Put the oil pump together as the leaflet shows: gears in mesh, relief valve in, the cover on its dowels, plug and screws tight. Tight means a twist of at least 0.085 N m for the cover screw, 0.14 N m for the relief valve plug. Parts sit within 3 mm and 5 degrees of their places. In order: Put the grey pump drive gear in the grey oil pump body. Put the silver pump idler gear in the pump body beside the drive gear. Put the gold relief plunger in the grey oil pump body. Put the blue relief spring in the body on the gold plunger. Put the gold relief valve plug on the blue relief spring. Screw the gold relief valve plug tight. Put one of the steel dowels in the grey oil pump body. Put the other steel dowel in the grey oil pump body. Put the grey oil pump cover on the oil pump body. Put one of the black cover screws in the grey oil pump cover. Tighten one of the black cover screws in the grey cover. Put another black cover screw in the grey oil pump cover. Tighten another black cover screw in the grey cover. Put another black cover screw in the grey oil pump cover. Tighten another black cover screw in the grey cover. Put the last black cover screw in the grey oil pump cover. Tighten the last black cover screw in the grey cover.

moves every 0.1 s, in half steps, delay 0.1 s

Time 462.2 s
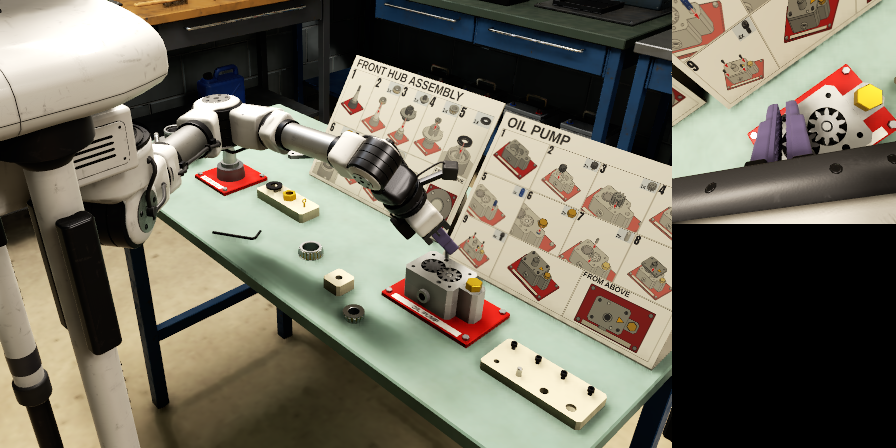C531 R557655492560577521532500405006e452616536

R500508500
R500506500
R500504500
hold
hold
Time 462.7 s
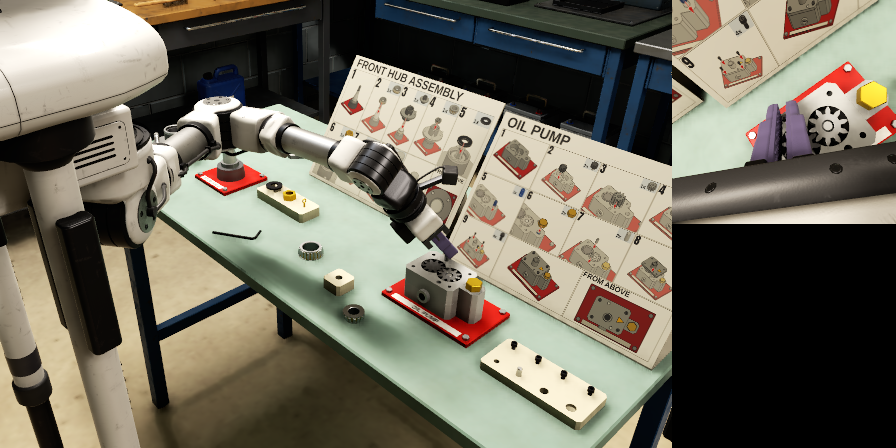C531 R557656492560577521533500405006e452617536

hold
R500508500
R498514499
hold
R500504500500500500511
hold
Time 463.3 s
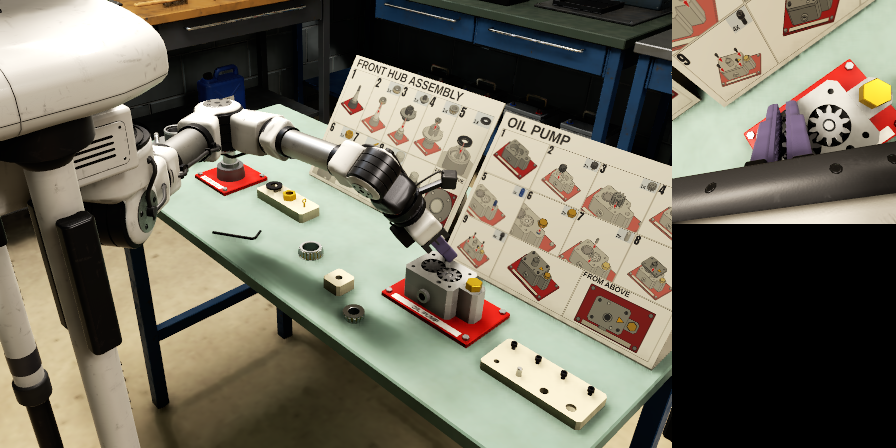C531 R557658492560577521533501405006e452618536

hold
hold
hold
hold
R500486500500500500505
R502472494500502500500
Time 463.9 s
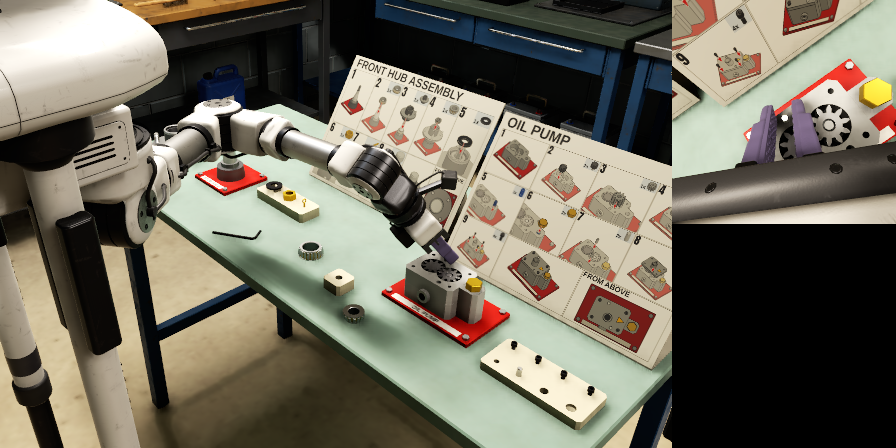C531 R557658492560577521533500405022e452618536

R510466467500506500500
R522470436500510500500
R532480414500516500500
R537492402500520500500
R538500397501522498500
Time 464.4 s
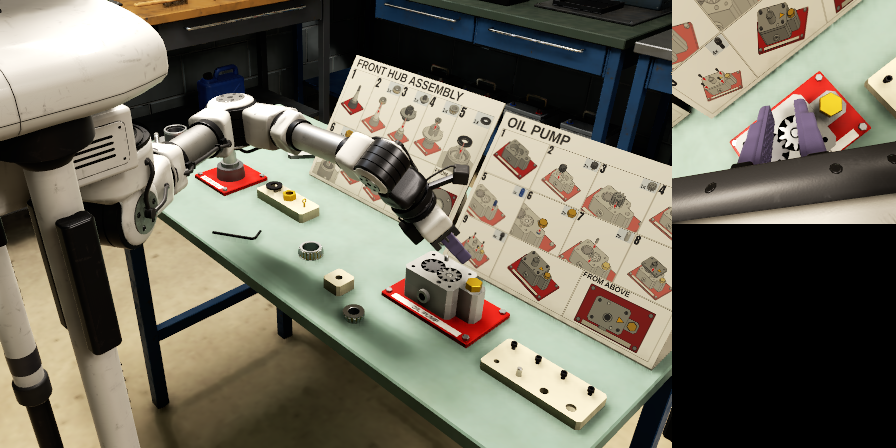C531 R562651478562577516524500403022e465614532

R537506394501524498500
R539514396498524499500
R538522397498524499500
R535530400498524499500
R531536405500522500500
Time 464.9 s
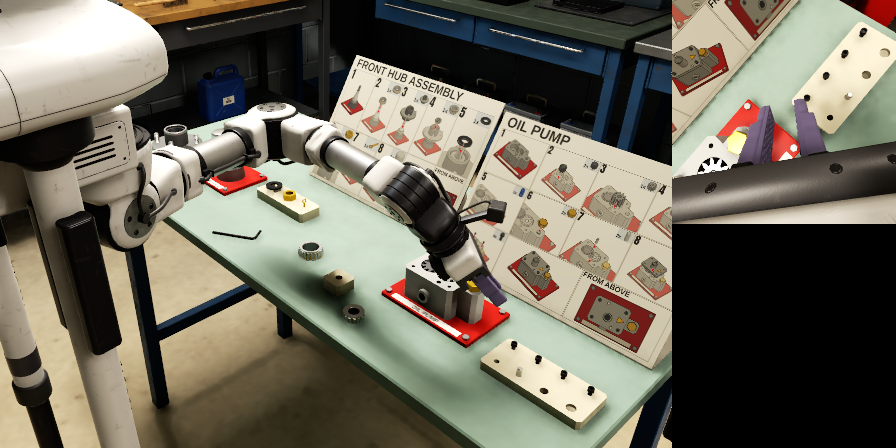C531 R573655451564577502503501400022e483616521

R526540421500516500500
R520538442500512500500
R513532464
R506522482498504499500
R502510494
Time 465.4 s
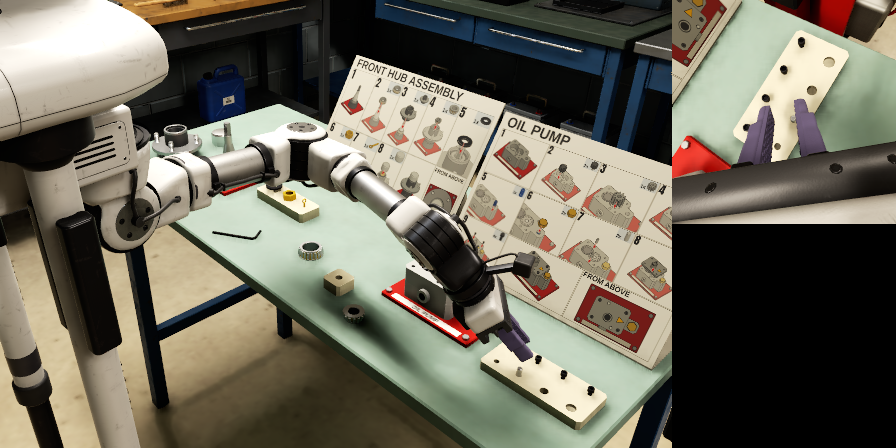C531 R579664436564577495492501400022e491621513

hold
hold
R501512498
R501522498501500498500
R501528498
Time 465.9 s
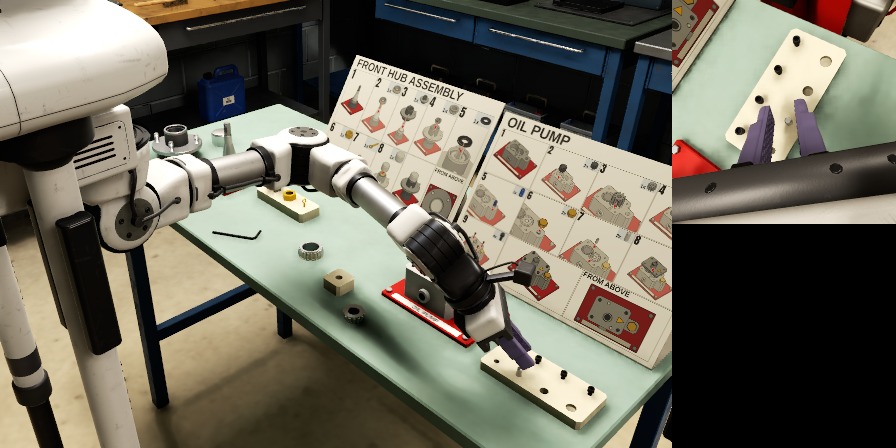C531 R579667435564576495491501400022e491623513

R501522498
R500518500498500499500
R500512500
hold
hold
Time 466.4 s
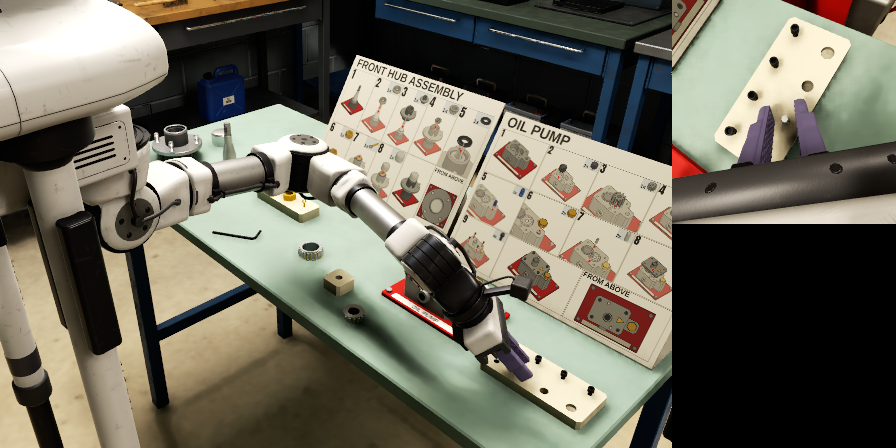C531 R579671435565576494491500400022e491625513

R500500500500500500478
hold
hold
hold
hold
hold
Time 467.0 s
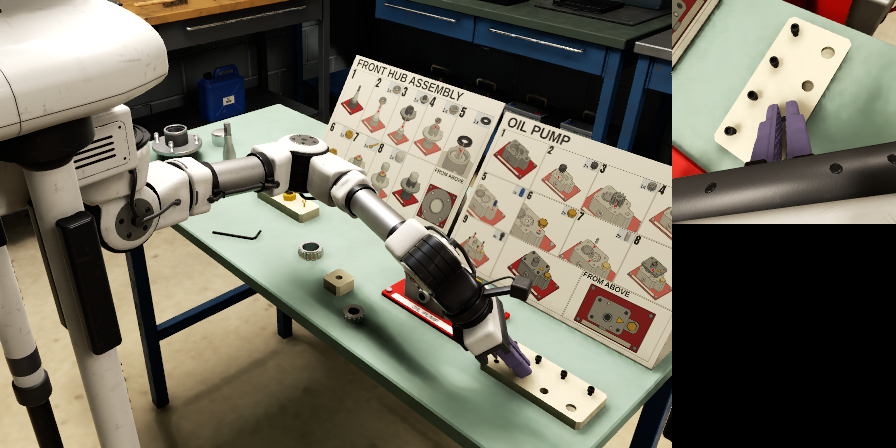C531 R579671435565576494491500400006e491626513

hold
hold
R500486500
R498472503
R486456522500496500500e489470514
R471448546502490501500e472462532
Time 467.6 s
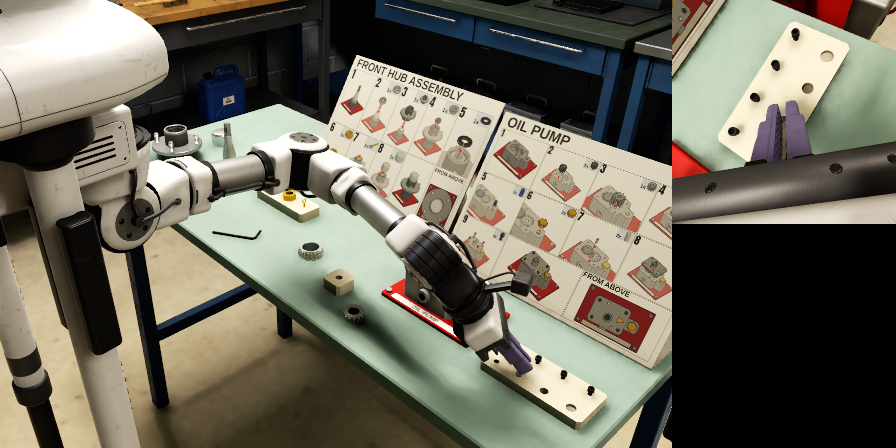C531 R579668435565576494491500400006e491624513

R458446569500484500500
R450452580500482500500
R446458588500480500500
R445466589502478501500
R444474591502478501500
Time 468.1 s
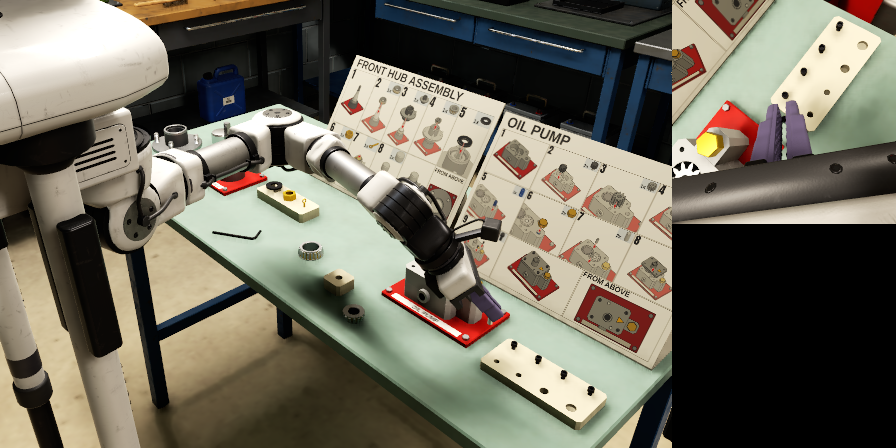C531 R566655454565576504506500400006e475616526

R442482590500480503500
R451492579499484502500
R461502563500488500500
R475510541500492500500
R484510523
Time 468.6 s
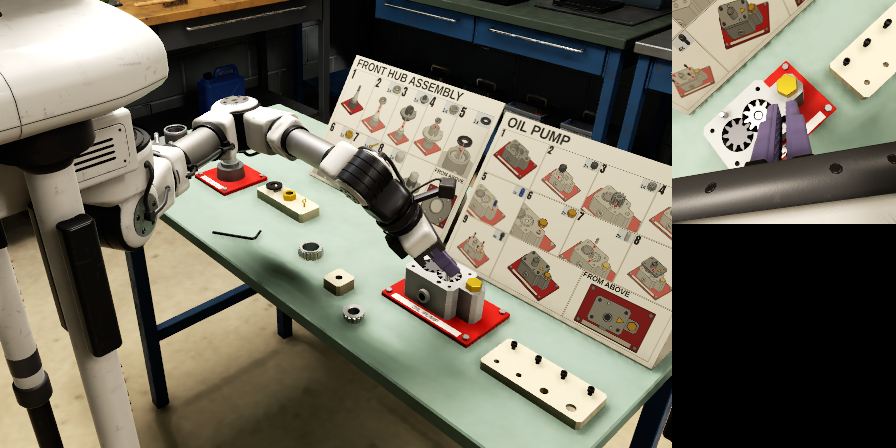C531 R553652474564576513520500402006e457616534

R495506509
hold
R500502500
hold
hold
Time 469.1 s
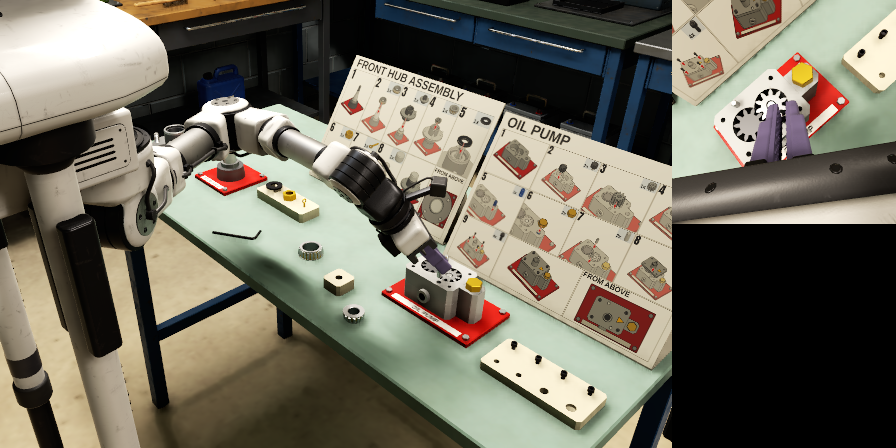C531 R552653476563576514521500402006e456617535

hold
R500504500
R502508501502498501500
R502510501
R500510500
R500508500
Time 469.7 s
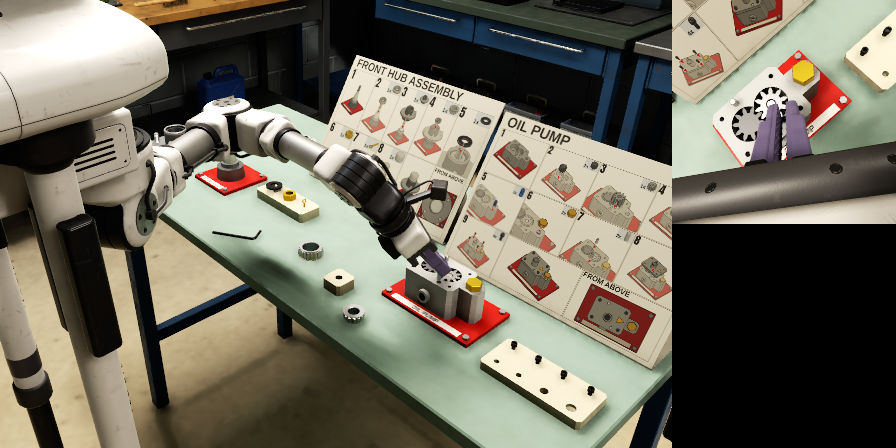C531 R552655476563576515522501402006e457617535

R500508500
R500506500
R500504500
hold
hold
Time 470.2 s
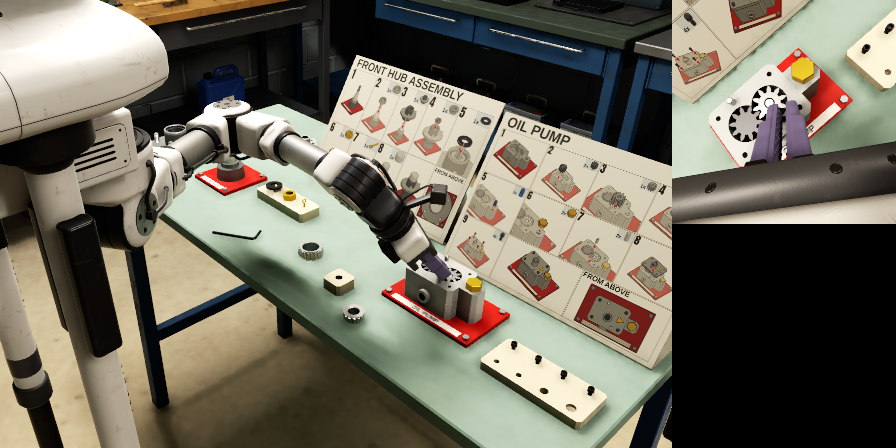C531 R552656476563576515522501402006e457618535

R500510500
R500514500
R500510500
R500504500500500500511
hold
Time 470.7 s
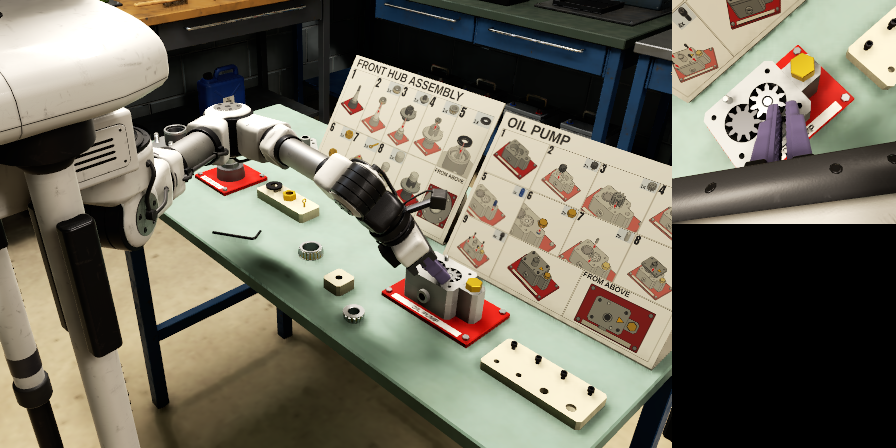C531 R553658476563576515522501402006e457619535

hold
hold
hold
hold
R500486503500500500527
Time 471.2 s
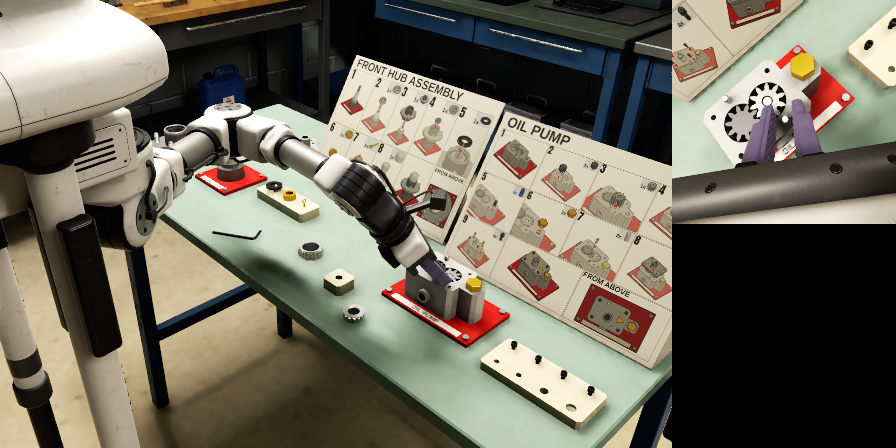C531 R552659476563576515522501402017e456619535

R497474510e488480506
R486468537
R472470565
R459476585499500502500
R450478593
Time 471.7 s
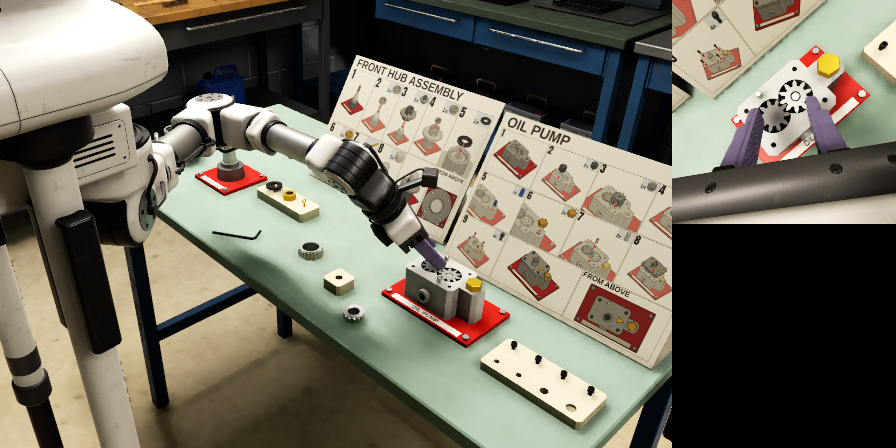C531 R548652485563576515522501402044e449616537

R446482595500498503500
R445484596
R445488596499496502500
R445488596499494502500
R446490598500492503500
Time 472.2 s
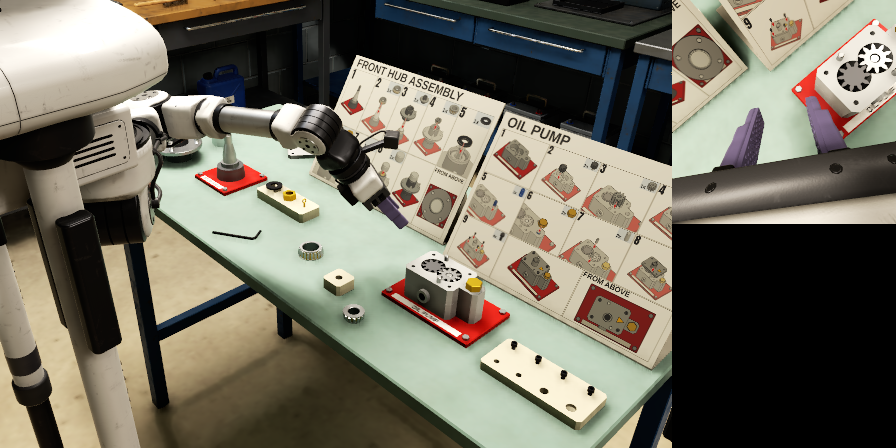C531 R534648510561577516524500403044e419615539

R448494599500492503500
R448496599499490502500
R449496600499488502500
R449496600500488503500
R451498601502486501500
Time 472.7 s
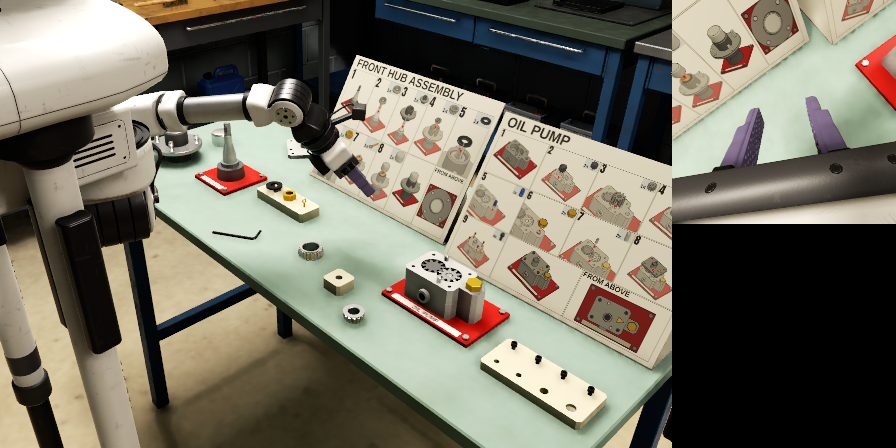C531 R518646538558579521534501406044e396617533

R452500603500484500500
R452502603499482502500
R454504604499480502500
R456506605502478501500
R457508606502478501500
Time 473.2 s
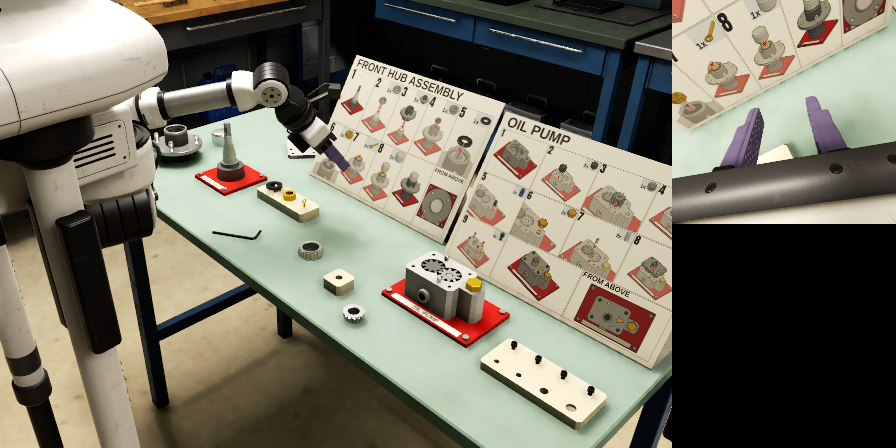C531 R505647565553579530548501413044e387618529

R459508607499476502500
R462510607499474502500
R464512607500474500500
R466514608502474501500
R468514609502472501500
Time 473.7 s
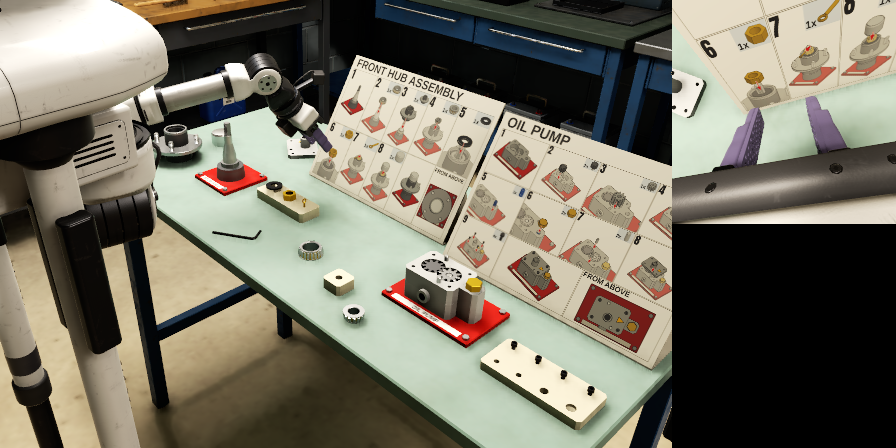C531 R494650593545580540567500425044e389618530

R470516609500472500500
R473520609500474500500
R476522608502474501500
R478524610502474501500
R483526609501476498500
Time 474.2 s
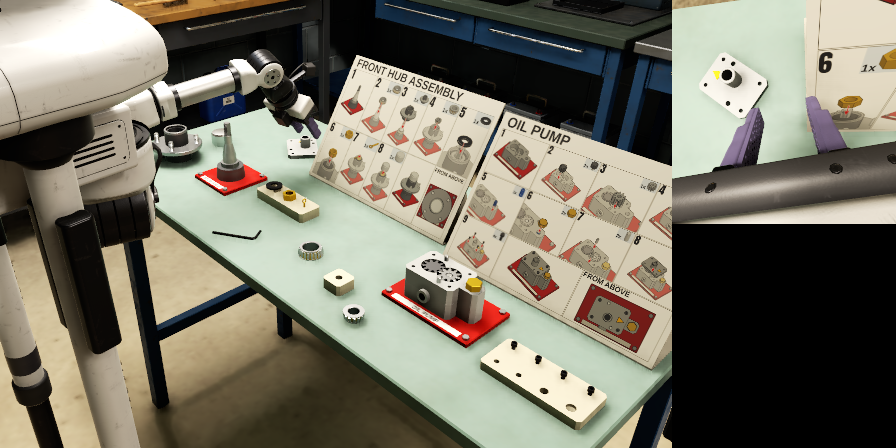C531 R486655622533580550582501443044e399618534

R487528607501478498500
R492526591502482501500
R496520573502486501500
R499512550503490500500
R502508530
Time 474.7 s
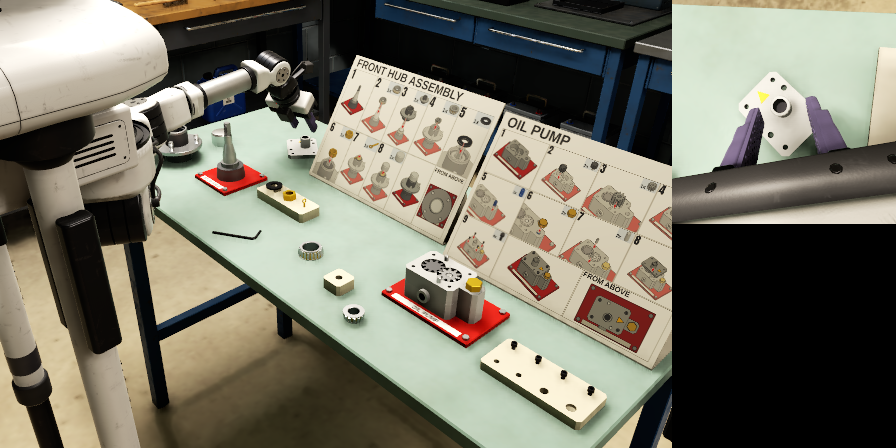C531 R483660643526580554590501456044e416619538

R503504512
R502500504500498500500
hold
R500500500500500500500
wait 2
R503518502
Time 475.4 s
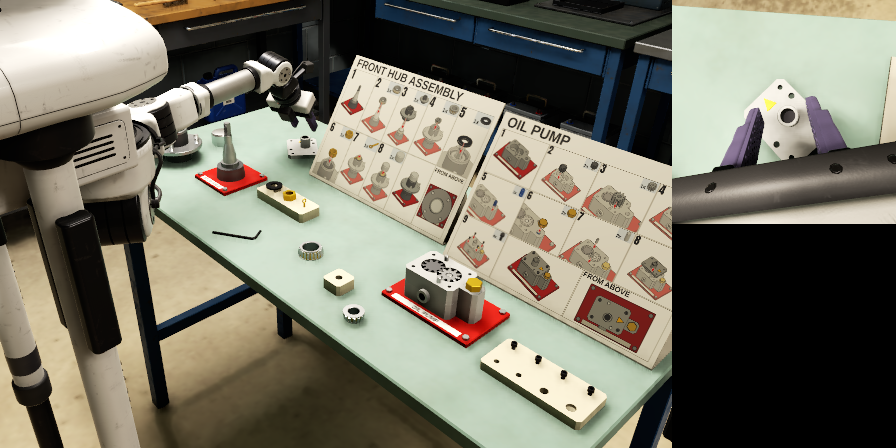C531 R484661645525580555590501457044e418619538

R503536505
R502544507
R502540507
R502528504
R502520501
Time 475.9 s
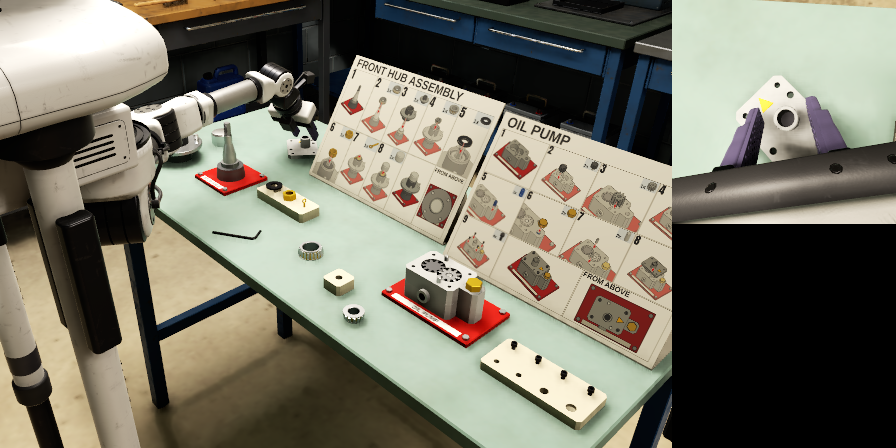C531 R484670646526580555590501457044e421623538

hold
hold
hold
R498500499500502500460
R500500500500502500460
R500500500500500500460
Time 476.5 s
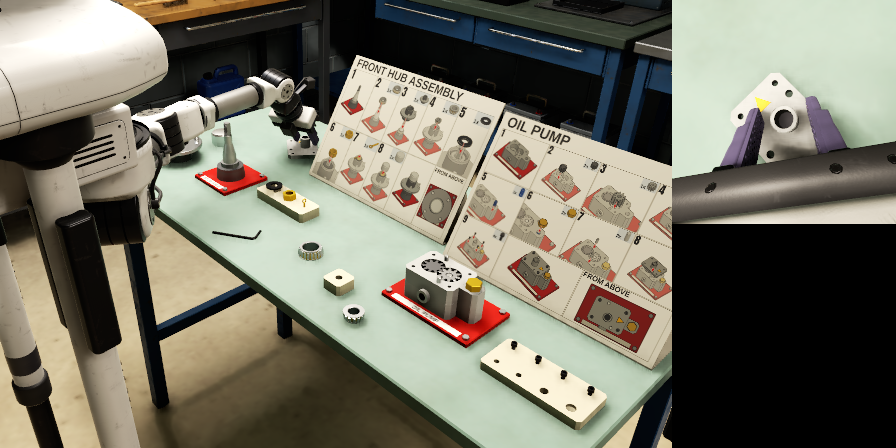C531 R484671646526580554590501456044e421624538

hold
R500500500500500500462
hold
hold
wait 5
R493490492502502501500
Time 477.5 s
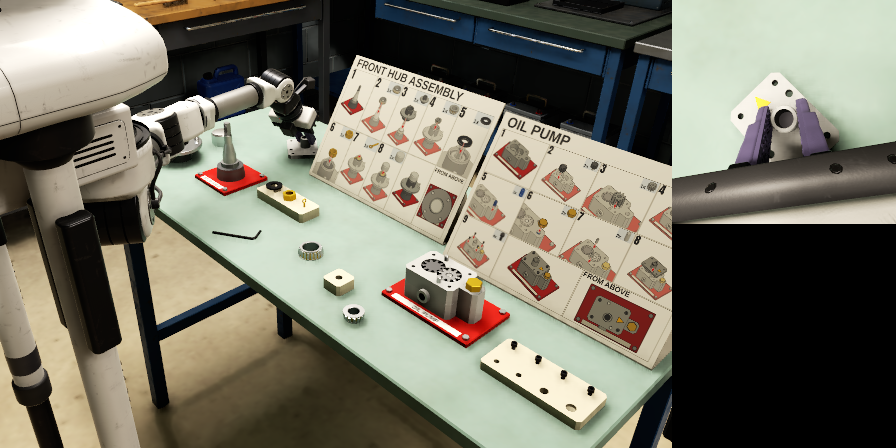C531 R484671646526580554590501456025e421624538

R489480479503508505500
R481472452506518512500
R475472425510530520500
R474472403512540527500
R478470391514548531500
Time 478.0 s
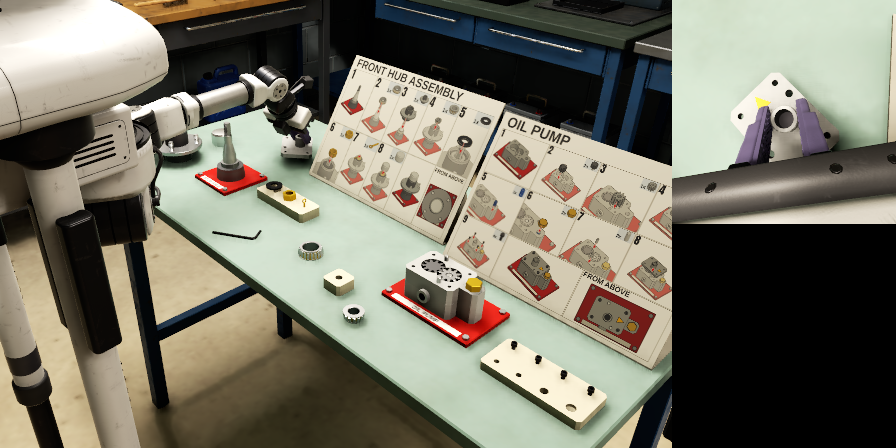C531 R481667637525580555584511446025e408622536

R487468388513554535500
R492470387512556537500
R501470386512560537500
R505472387510562539500
R511470386510562539500
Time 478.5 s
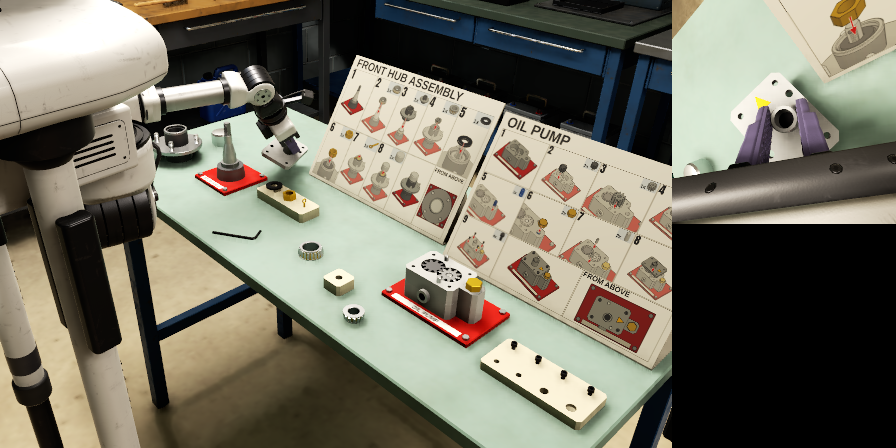C531 R478660609526581552543539418025e387612529

R516472386509562537500
R519474385504564537500
R522474388503564535500
R525474387500562533500
R531476387498562529500
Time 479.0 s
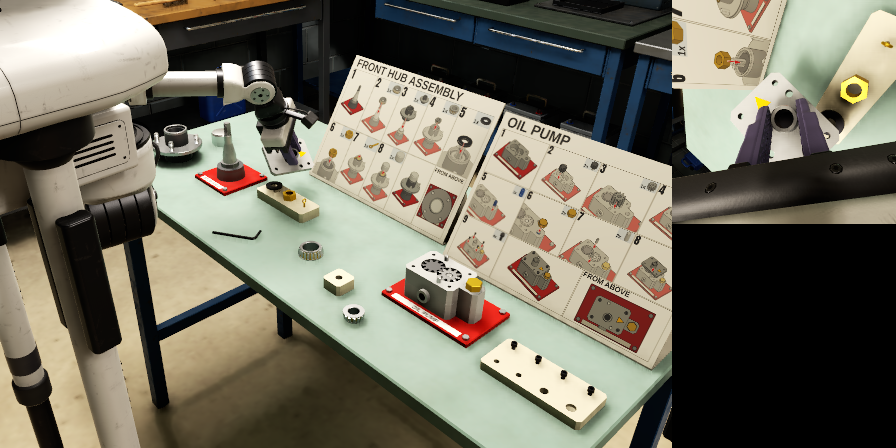C531 R483653579525587543479548415025e383598526

R535476388493560525500
R538478387490558523500
R542480388487554520500
R547482389484552518500
R551484390479548514500
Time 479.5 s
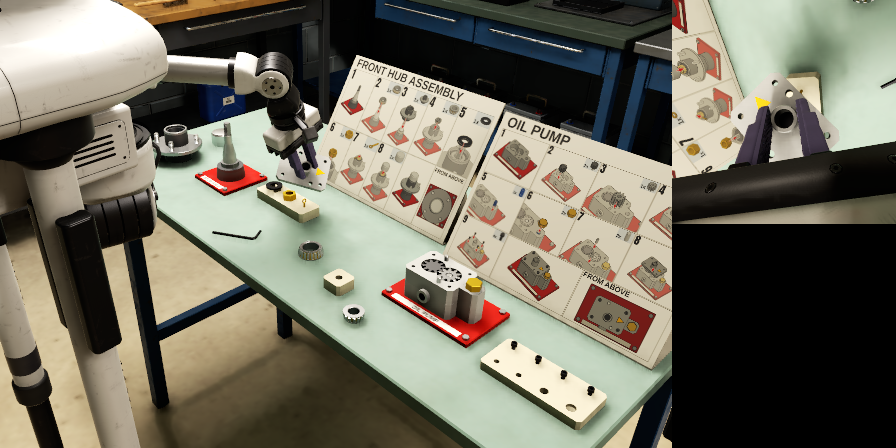C531 R493647547522595522427531439025e392589528

R554484390477544510500
R557488392474540507500
R561490393471536505500
R566492397470530502500
R571494400469526501500
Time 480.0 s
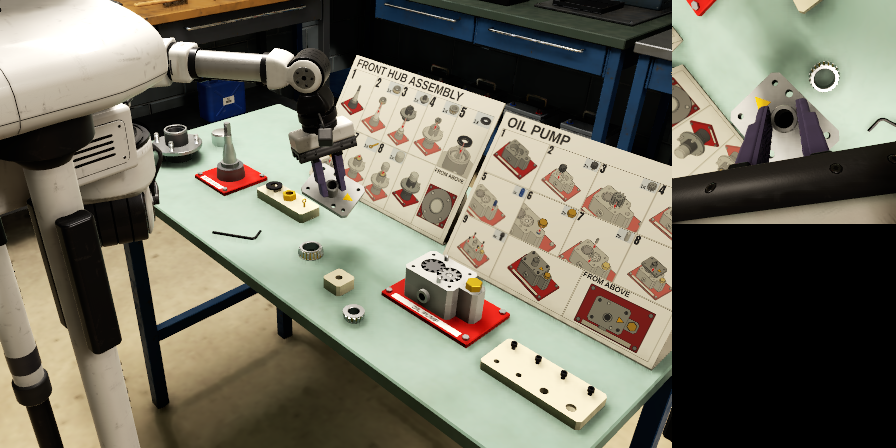C531 R509645520518598492408514464025e411592535

R574498406467522500500
R576502410466518501500
R581504413468514502500
R584508419469512501500
R589512425470508499500
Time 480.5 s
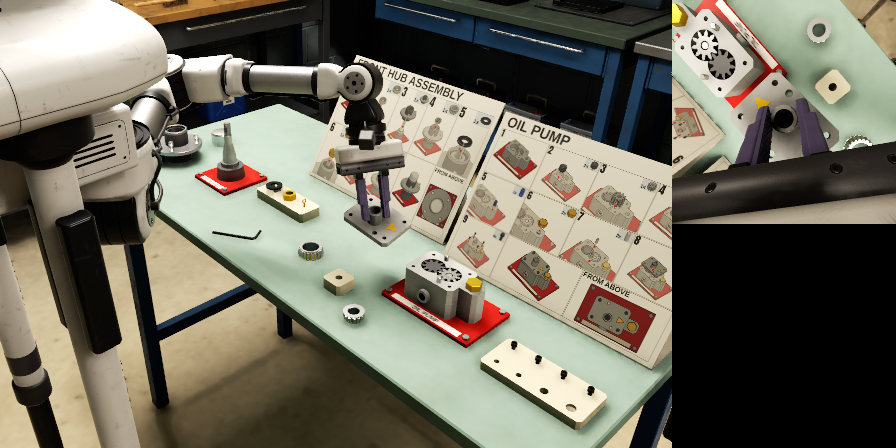C531 R527645498514592464403505477025e431600538

R589516432472506501500
R580516446478504503500
R565516462483502502500
R544512476490500500500
R527506488494500498500
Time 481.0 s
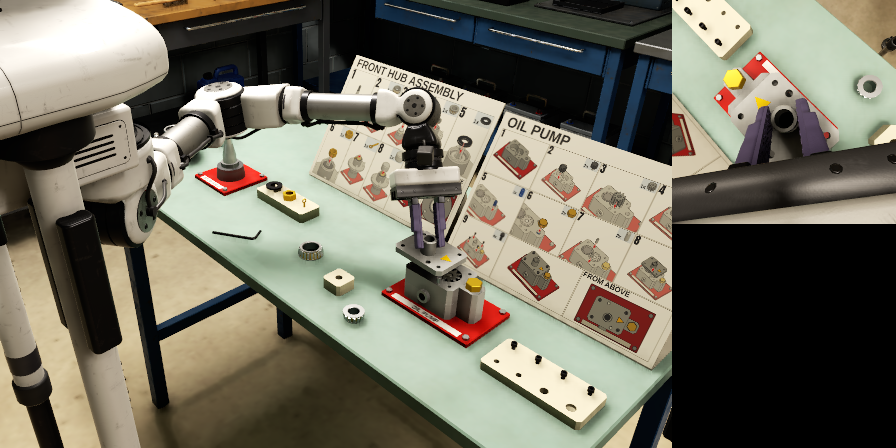C531 R549649482510581443402499482025e457612535

R512502497
hold
R500498500
hold
hold
hold
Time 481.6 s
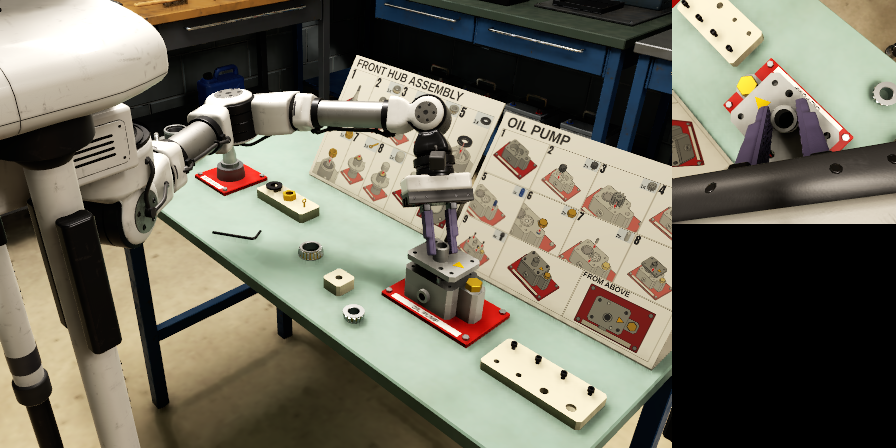C531 R552650481510580441402500482025e458612534

R498502499
R498506499
R498510499501498498500
R500508500
R500506500
R500506500
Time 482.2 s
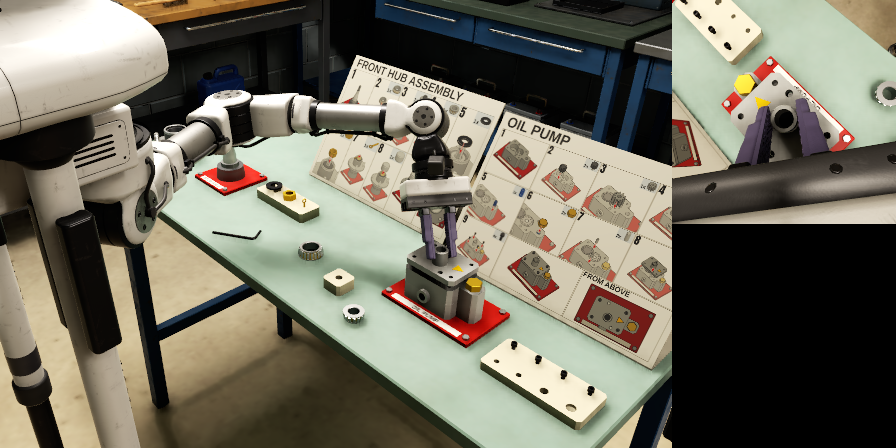C531 R552652481511581442402500481025e458613534

hold
R500502500
hold
hold
R499500502
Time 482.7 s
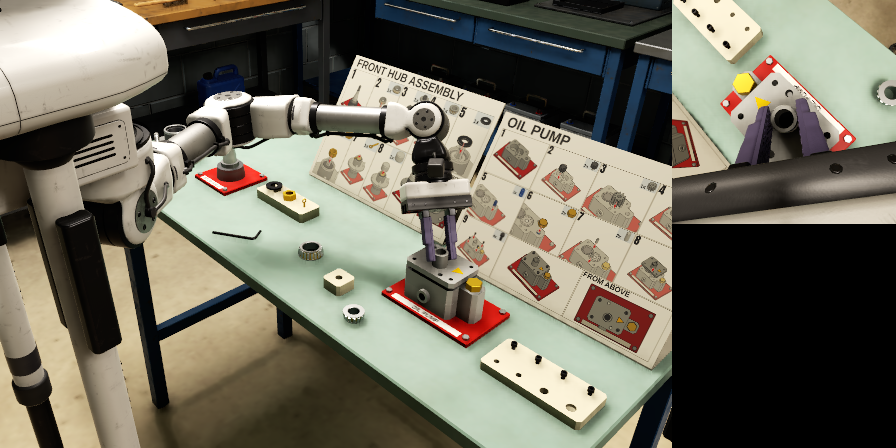C531 R552653481511581442402500481025e458614534

hold
hold
hold
R500504500
R500508500
hold
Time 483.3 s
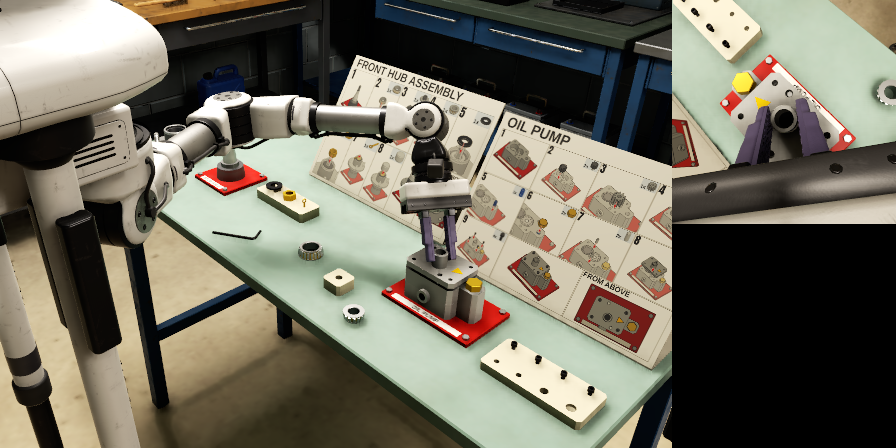C531 R552654481511581442402500481025e458614534

R500502500500500500516
hold
hold
hold
hold
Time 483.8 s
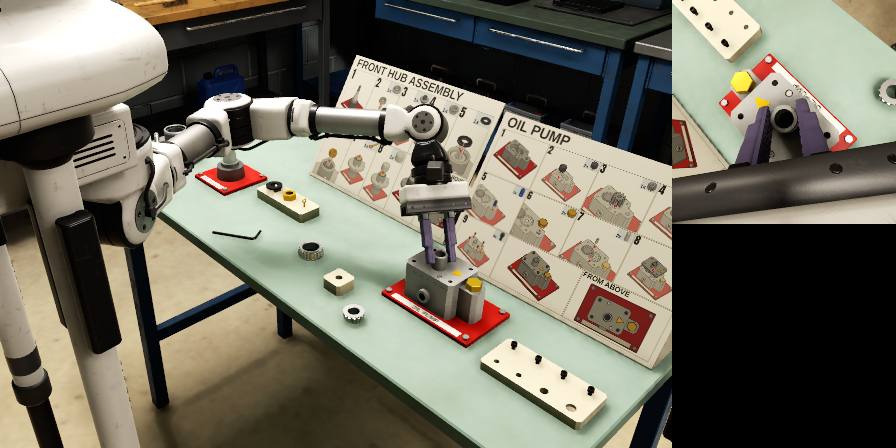C531 R552654481512581442402501481038e457615534

hold
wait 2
R500488500
R501474498500500500481
R507460491506500502500
R516456480516498505500
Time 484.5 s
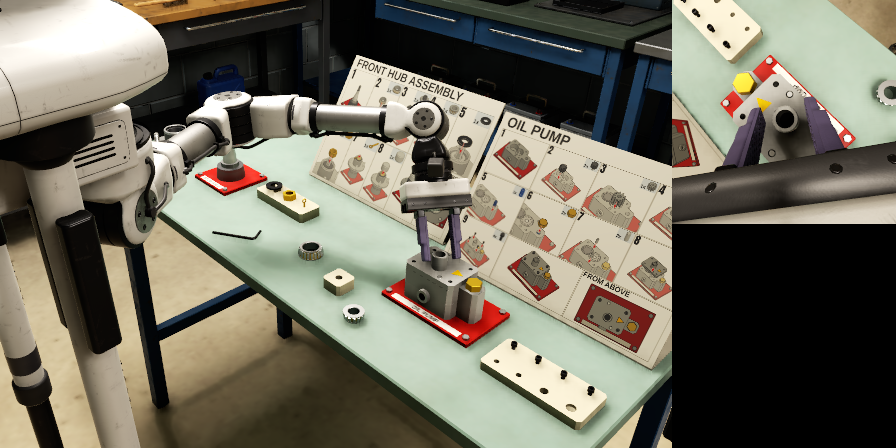C531 R552651481511581442402500481041e459611534

R535472459531488512500
R550496443545474520500
R555512439547454527500
R549518447542438528500
R539520457533426523500
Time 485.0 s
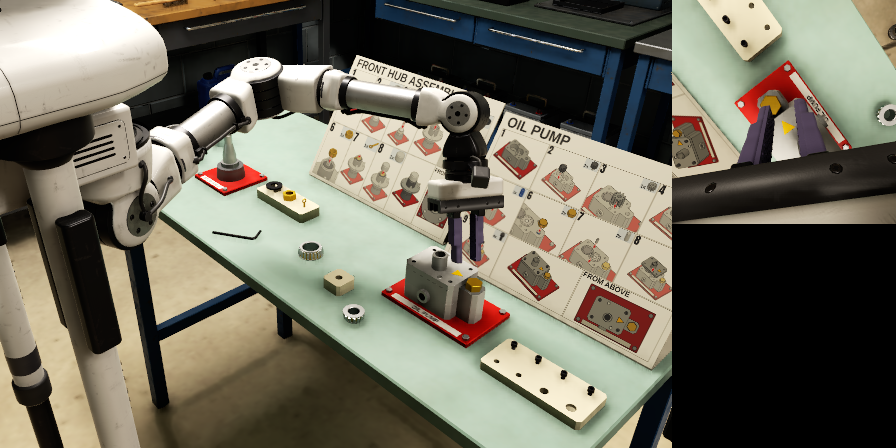C531 R561647470506595469407493463022e475594524

R534520463526420518500
R530522468522418514500
R526522470517416511500
R522522472512416507500e537508463
R521524473509416505500
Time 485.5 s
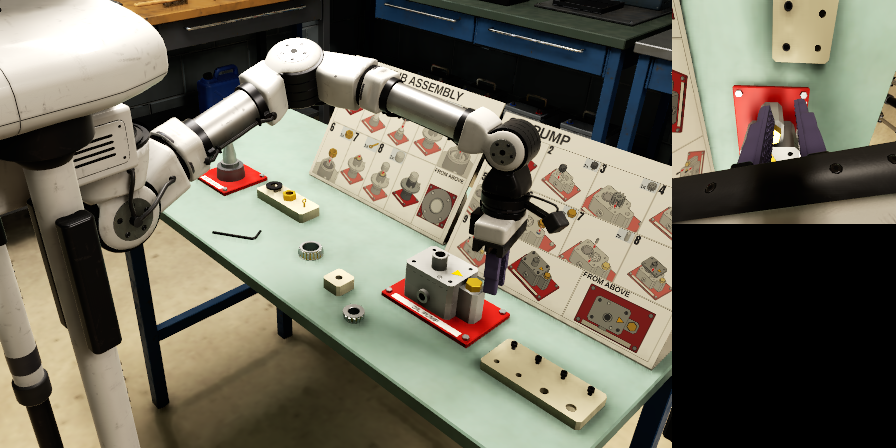C531 R571653459501600494463495407022e493584505

R520528475508414503500
R521528476508414503500
R519532476506414502500
R517534478503416500500
R514534483503428500500
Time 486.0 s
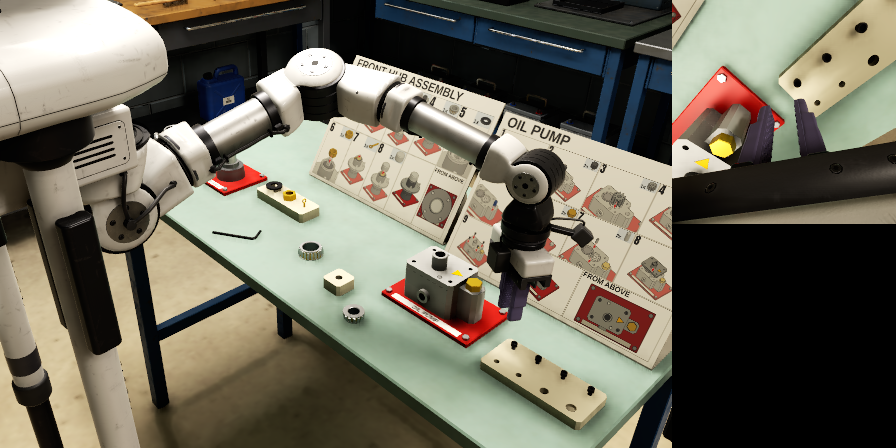C531 R576660453500600500531500405022e500585497

R510532485503442500500
R506524489501460498500
R504516495500476500500
R501506498500488500500
R501502498
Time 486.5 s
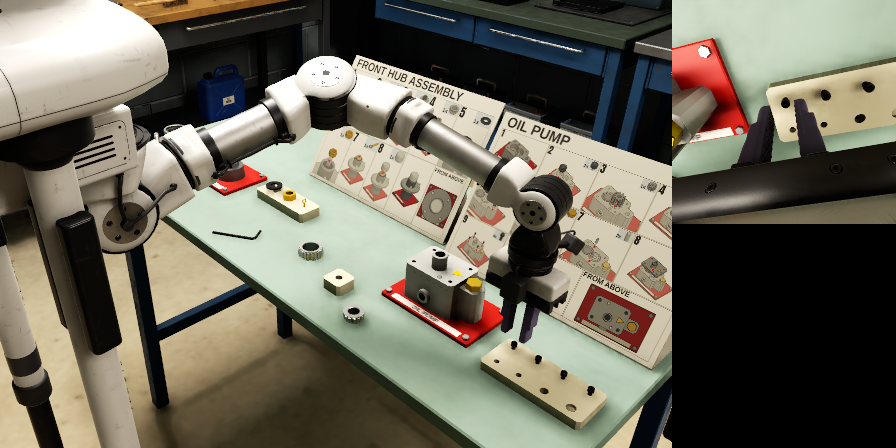C531 R579667450500600501571501430022e503587493

hold
hold
R500508500498502499500
R500516500
R499518502498502499500
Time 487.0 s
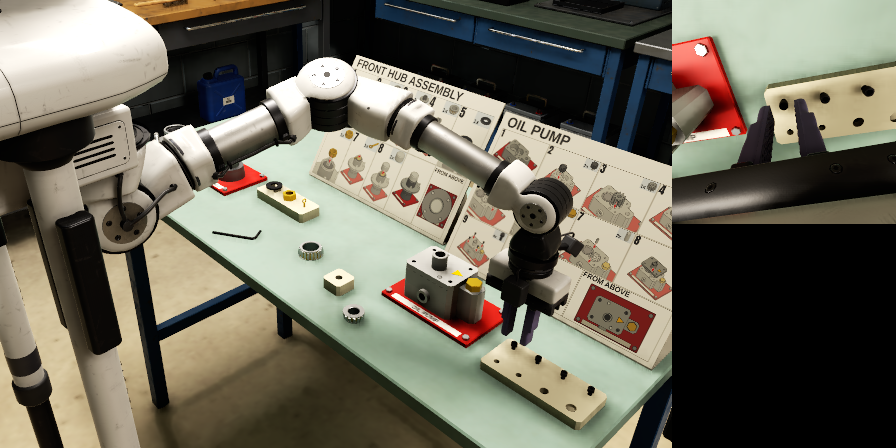C531 R579668450500600500571500430022e503587493

R500516500
R500512500
R501508498
R500504500
hold
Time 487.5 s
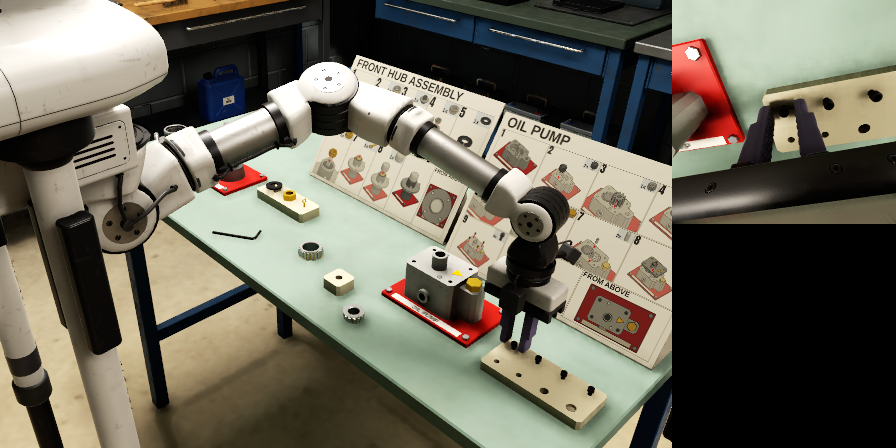C531 R579671450501600500571499430022e503589494

R500500500500500500478
hold
hold
hold
hold
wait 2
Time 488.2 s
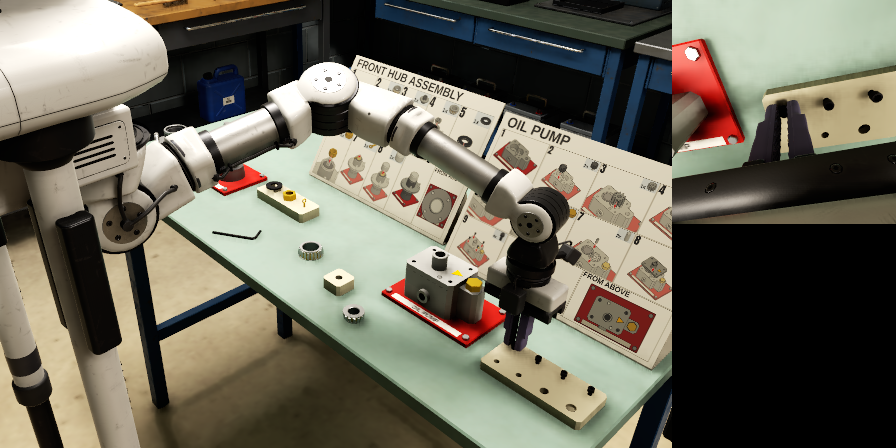C531 R579671450501600500571499430008e503589494

hold
R500486500
R497470500500498500500
R488446506500484500500
R477428513500468500500e474470523
R466424521500454500500e465482541
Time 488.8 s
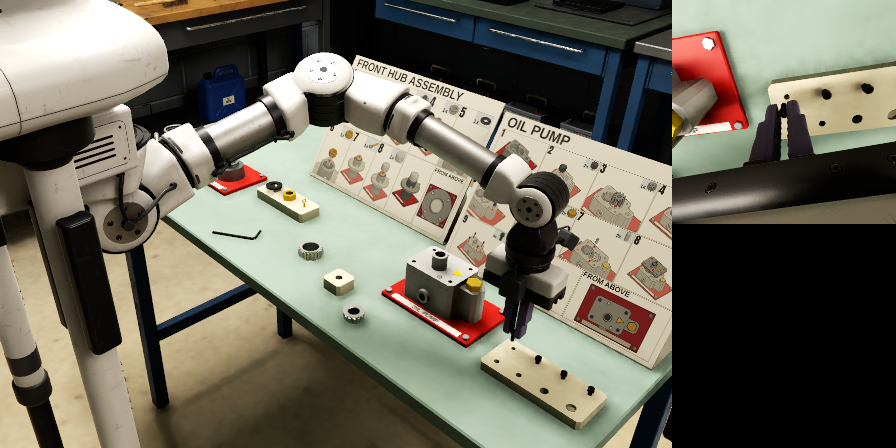C531 R576661451501600500578499438008e500583496

R457436532500448500500e461496553
R452450539502446501500e458504556
R449460539502446501500e458508553
R449470539502444501500e456498547
R449478542499444502500e453494544
